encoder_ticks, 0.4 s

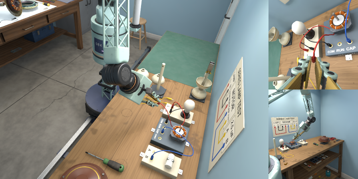R joints -32 56 90 45 63 -73, 575 594 171, -56 40 -73, 75 -14 -65, 11. Torso joints 227. Base. Camera 1270 711 840, -71 -25 -66, -40 91 10
1683,2686,3068,2563,2765,1216,11,227,0,0,2048

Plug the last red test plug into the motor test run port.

1674,2614,3219,2804,2539,840,0,227,0,0,2048
